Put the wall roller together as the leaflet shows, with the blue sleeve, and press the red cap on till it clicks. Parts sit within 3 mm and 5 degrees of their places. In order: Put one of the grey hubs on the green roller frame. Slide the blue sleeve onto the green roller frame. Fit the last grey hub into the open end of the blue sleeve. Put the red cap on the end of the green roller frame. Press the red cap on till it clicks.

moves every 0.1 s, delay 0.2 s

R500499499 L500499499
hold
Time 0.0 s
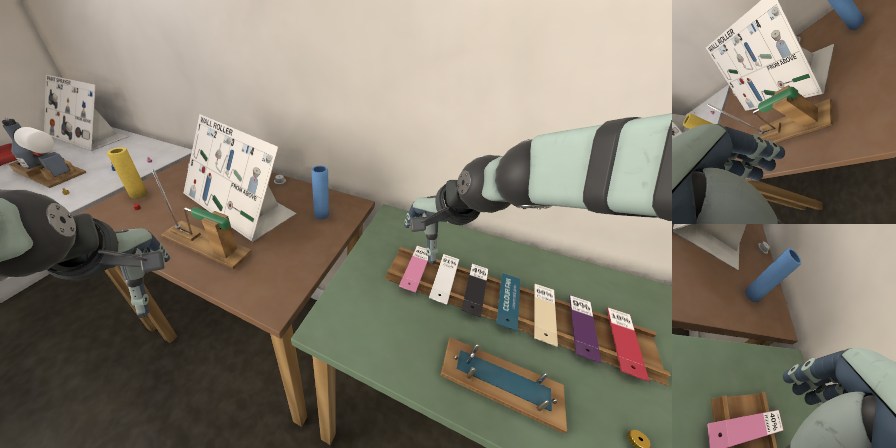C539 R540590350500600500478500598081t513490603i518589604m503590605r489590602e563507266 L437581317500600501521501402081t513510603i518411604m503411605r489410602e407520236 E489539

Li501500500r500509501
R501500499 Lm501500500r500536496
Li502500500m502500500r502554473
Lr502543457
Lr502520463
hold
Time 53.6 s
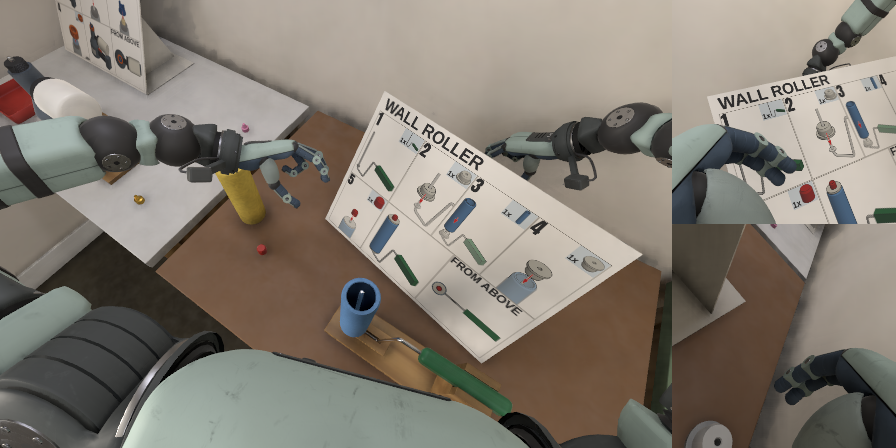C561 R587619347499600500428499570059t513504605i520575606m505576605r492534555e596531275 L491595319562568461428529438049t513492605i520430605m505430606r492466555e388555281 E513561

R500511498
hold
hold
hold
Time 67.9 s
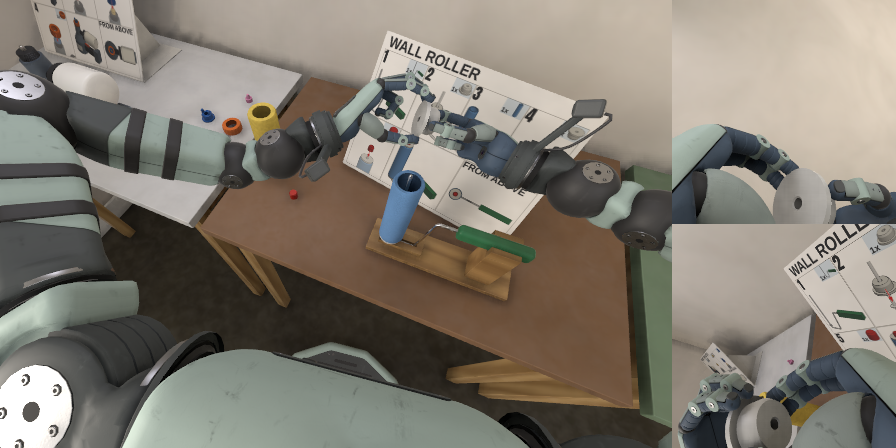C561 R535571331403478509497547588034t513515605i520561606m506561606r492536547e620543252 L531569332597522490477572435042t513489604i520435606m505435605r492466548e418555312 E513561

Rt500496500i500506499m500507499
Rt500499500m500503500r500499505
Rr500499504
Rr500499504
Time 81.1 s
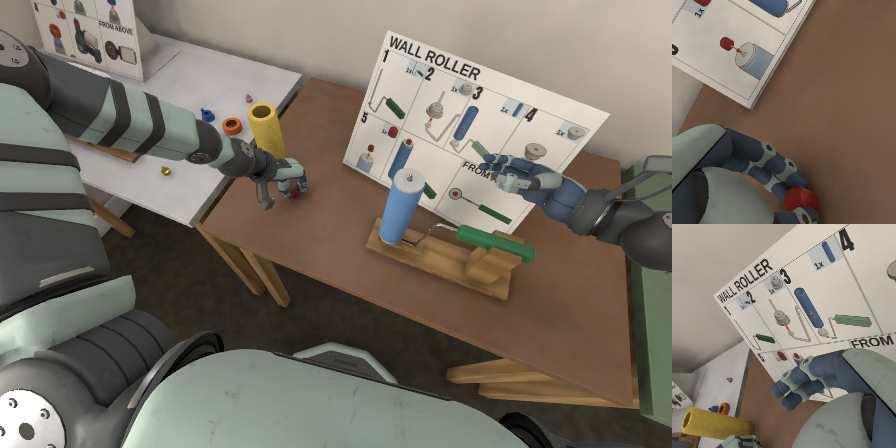C561 R561584321403496523518549585046t513510605i520569605m506569606r492534555e629554224 L477643352500600500424500435012t513473604i520448605m505447605r492466553e422541309 E513561

L505462497501501500500r500500498
L511455493501502501500e500473483
L518454490501502501500t502483494m499509496r500500498
L523453489500502501500
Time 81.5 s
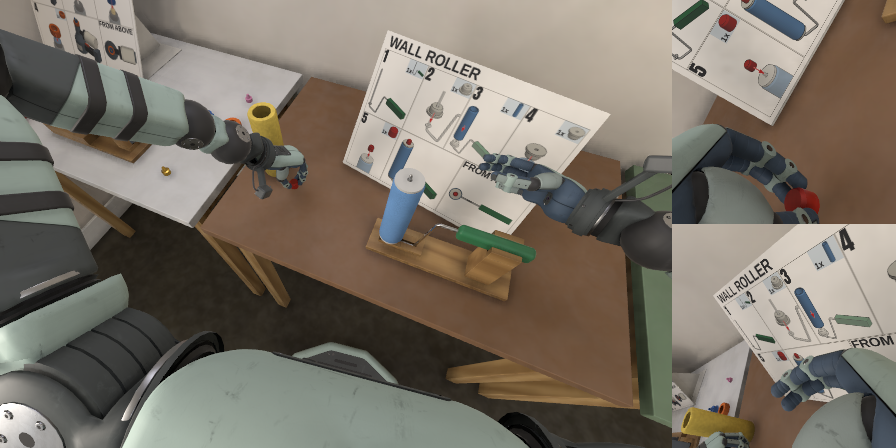C561 R561584321403496522518549585046t513510605i520569605m506569606r492534555e629554224 L479630351499600501423501436012t513473604i520449605m506448605r492466551e421534305 E513561

L526456487500502501500
L529458486500503501500r500499498
L531459485500503501500
L531460485501502500500
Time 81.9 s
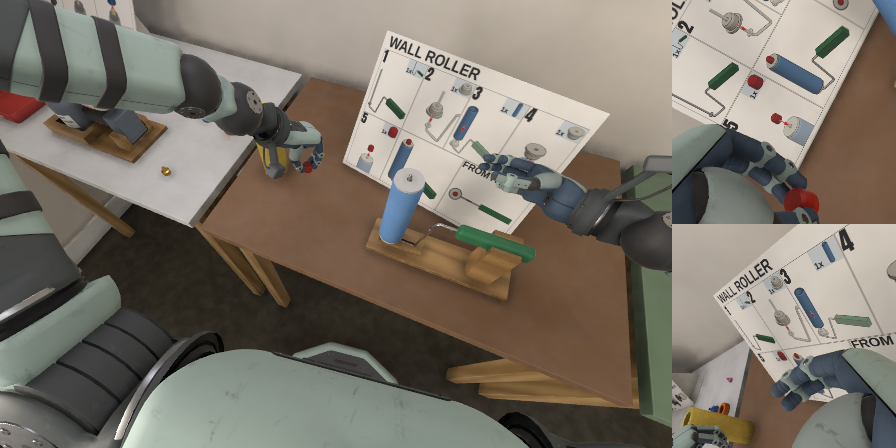C561 R561584321403496522518549585046t513510605i520569605m506569606r492534555e629554225 L490610346498600502421500439012t513473604i520449605m505448605r492466549e425521297 E513561

L532461483500502500500
L533462482500503500500t502483494r500499499
L533464481500503500500
L534466479500503500500
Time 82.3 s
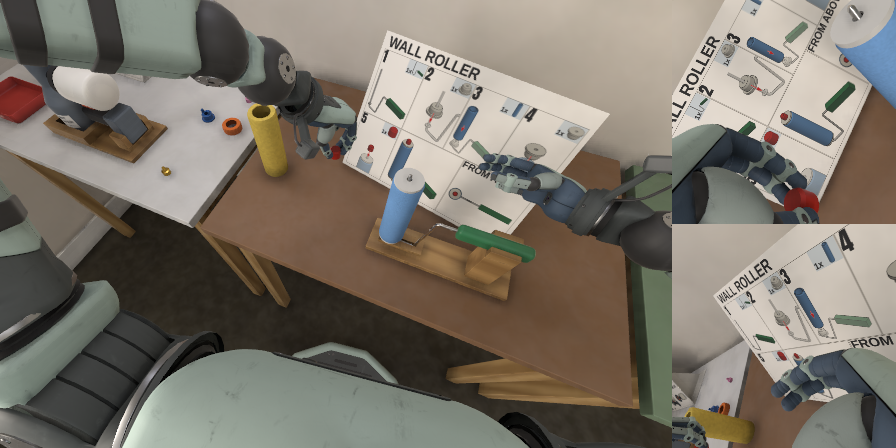C561 R561584321403496523518549585046t513510605i520569605m506569606r492534555e629554225 L504593339497600502419499442012t513473604i520449605m505448605r492465547e433511289 E513561

L535469478500503499500
L535474476500503499500
L532483476499503499500
L528491477499503498500
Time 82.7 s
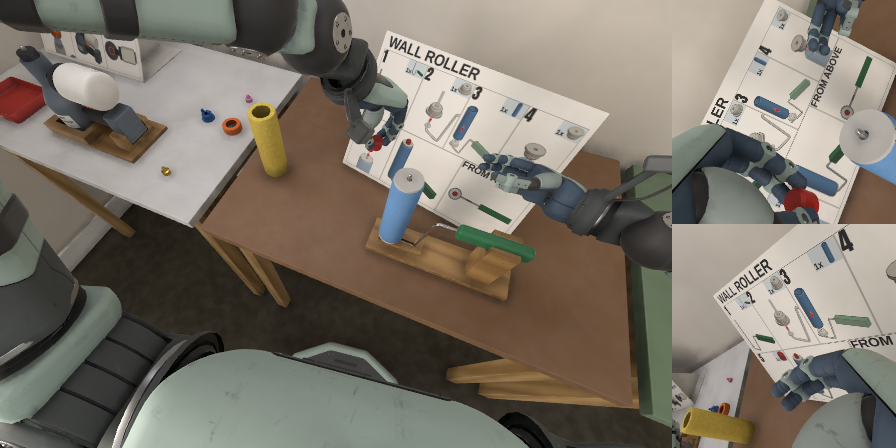C561 R561584321403496523518549585046t513510605i520569605m506569606r492534555e629554225 L520579330498600503416499446012t513473604i520449605m505448605r492464547e442505282 E513561

L518504484e511501504
L509513491500501499500
L502510496499501499500
L499503499
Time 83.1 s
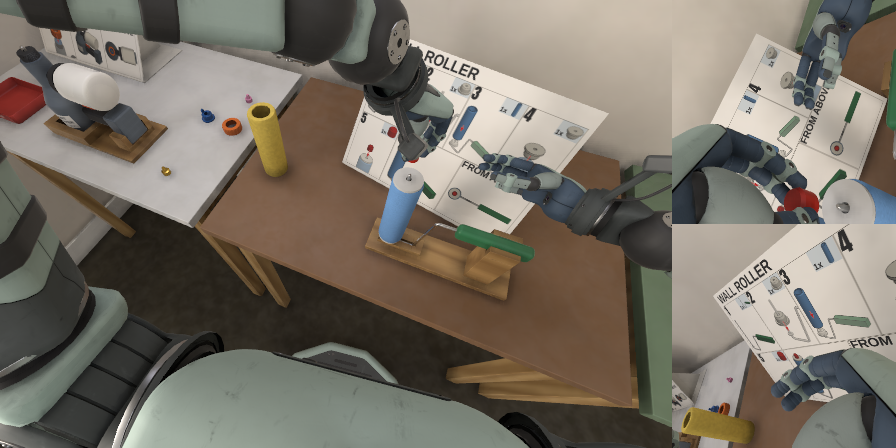C561 R560584321403496523518549585046t513510605i520569605m506569606r492534555e628554225 L531577322499600502414500448012t513473604i520449605m505448605r492464547e449503281 E513561

hold
L499499499
L499500499
L499504499501500499500
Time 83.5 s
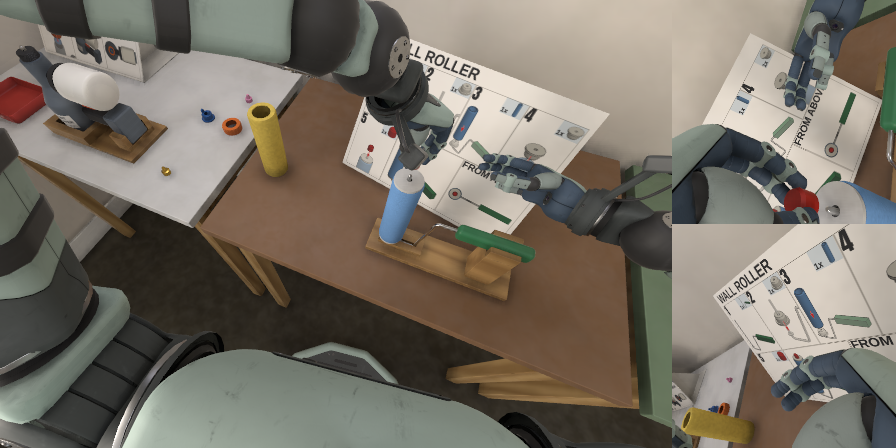C561 R561584321403496523518549585046t513510605i520569605m506569606r492534555e629554225 L532579322499600501414500449012t513473604i520449605m505448605r492464547e450504282 E513561

L499509498
L498510498501500499500
L498509499
hold
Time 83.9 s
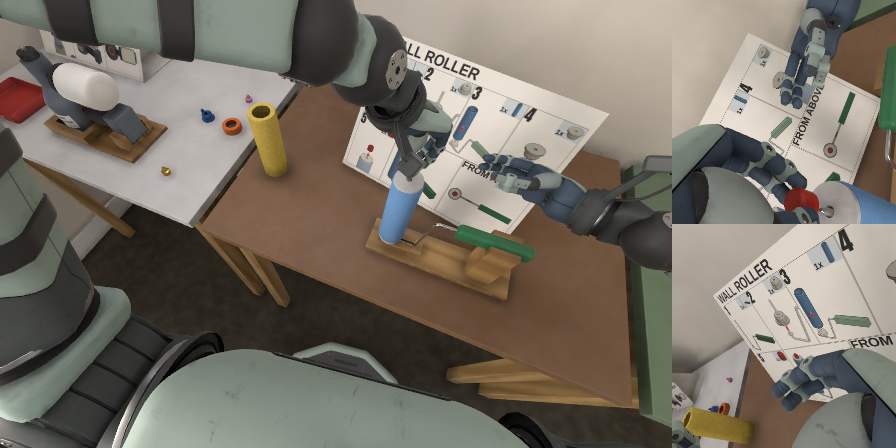C561 R561584321403496523518549585046t513510605i520569605m506569606r492534555e629554225 L532582321500600502414501449012t513473604i520449605m505448605r492464547e450504283 E513561

L499501499
hold
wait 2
L498501499500500499500
L498502499
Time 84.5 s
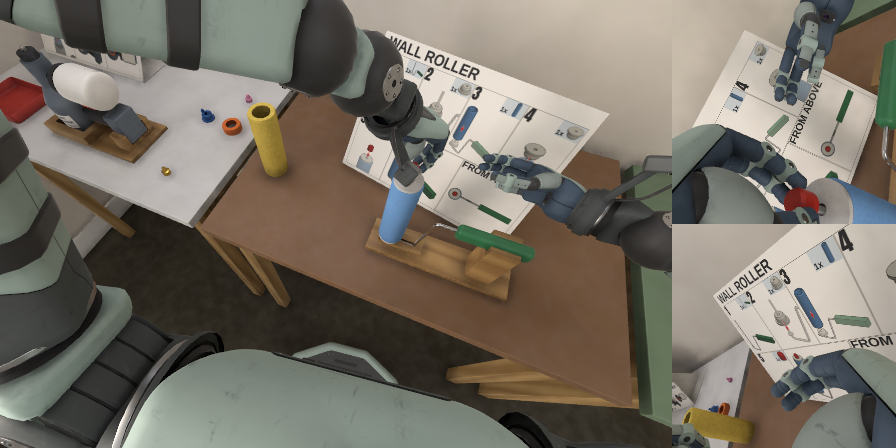C561 R561584321403496523518549585046t513510605i520569605m506569606r492534555e629554225 L532584321501600502414502449012t513473604i520449605m505448605r492464547e451504284 E513561

L499504499
L499505499
L499505499
L499504499
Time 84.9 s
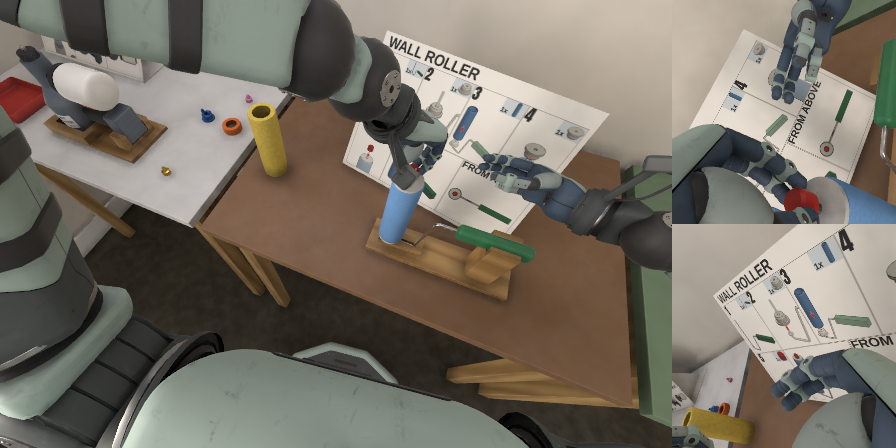C561 R561584321403496523518549585046t513510605i520569605m506569606r492534555e629554225 L532585321502600502414502449012t513473604i520449605m505448605r492464547e451505284 E513561

L498503499
hold
hold
hold
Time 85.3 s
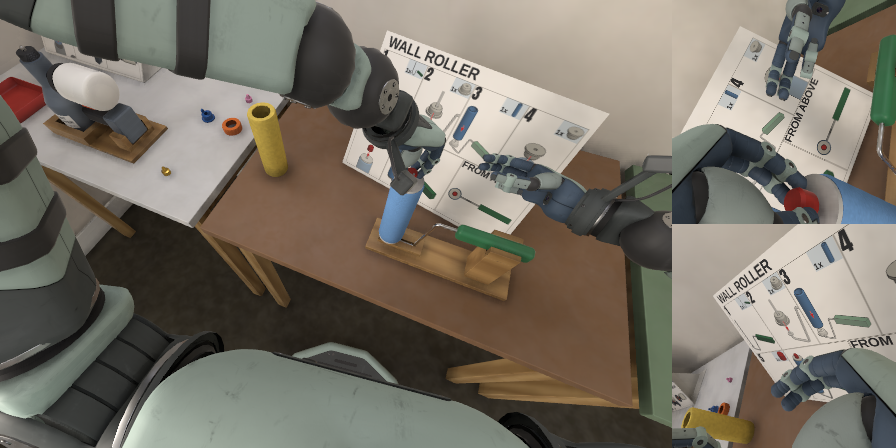C561 R561584321403496523518549585046t513510605i520569605m506569606r492534555e629554225 L532587321502600502414503449012t513473604i520449605m505448605r492464547e451505285 E513561

L499502499
L499505499
L499506499
L499507499
L498507499
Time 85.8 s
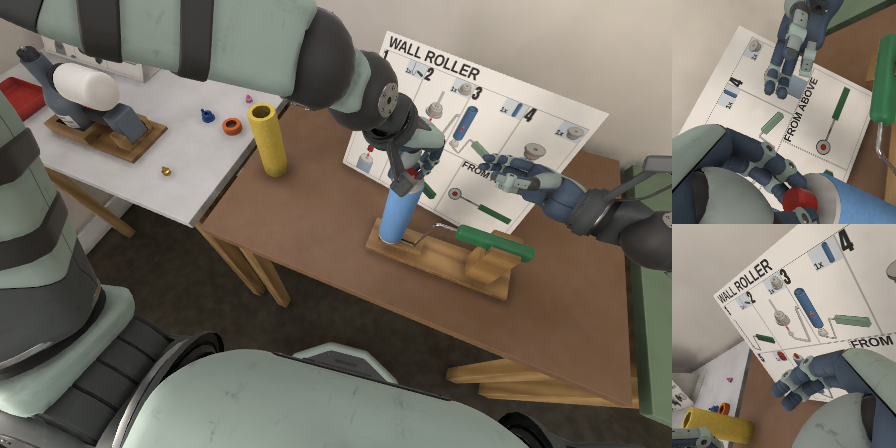C561 R561584321403496523518549585046t513510605i520569605m506569606r492534555e629554225 L532588321502600502414503449012t513473604i520450605m505448605r492464547e452506286 E513561

L498508499
hold
hold
L498503499
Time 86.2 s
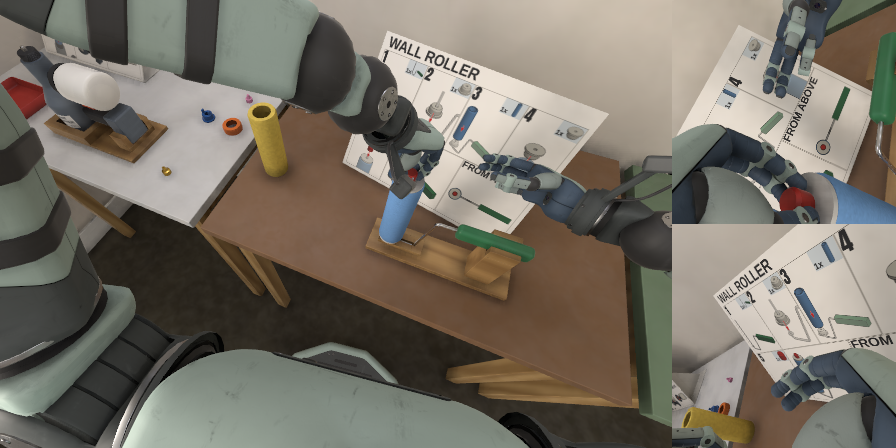C561 R561584321403496523518549585046t513510605i520569605m506569606r492534555e629554225 L532589322502600503414503449011t514473604i519450605m505449604r492464547e452506287 E513561

L498500499
L498498499500500500500
L498496499
Lt500484495
hold
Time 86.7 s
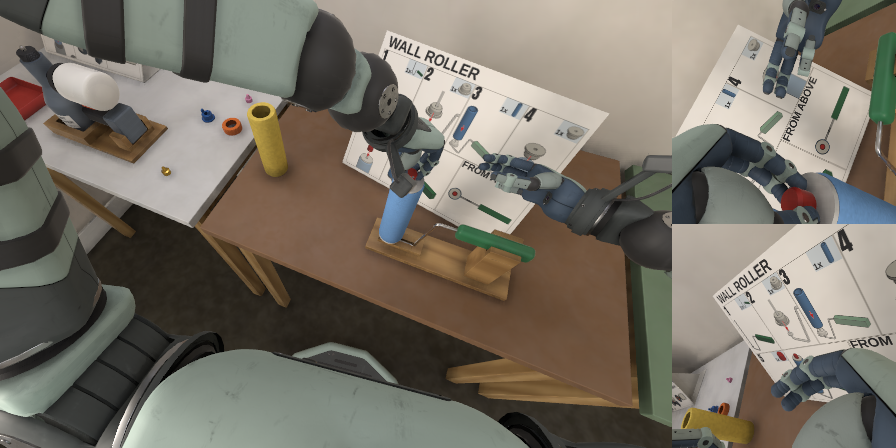C561 R561584321403496523518549585046t513510605i520569605m506569606r492534555e629554225 L532588321502600502414503449011t514473604i520450605m505449605r492464547e451506286 E513561

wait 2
Lt500492498i499504499m500504499
Lt500500499i500501500m500501500
L498498499t500501500i500499500m500499500
hold
Lt500500499i500499500m500499500
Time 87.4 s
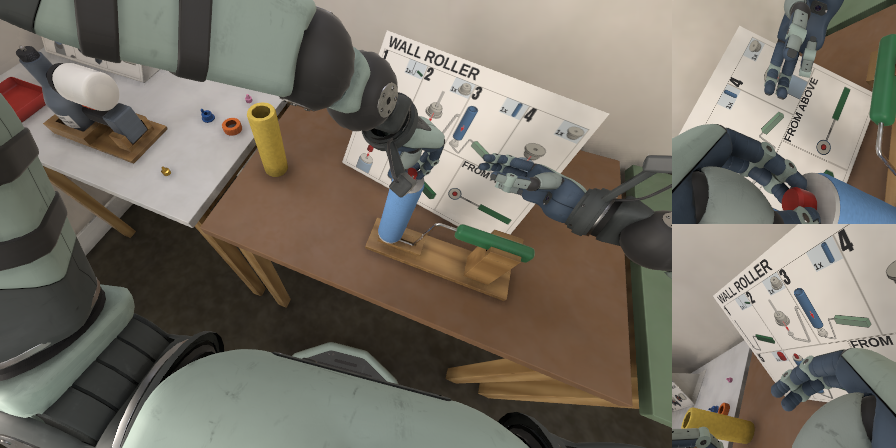C561 R560584321403496523518549585046t513510605i520569605m506569606r492534555e629554225 L532588321502600503414503449013t514474605i520449605m505448605r492464547e451505285 E513561

Lt500501500i500499500m500499500
L499499499t500504500i500495500m500495500
Lt499509500i500492500m500491500r500501504
Lt499507500i500492500r500501505
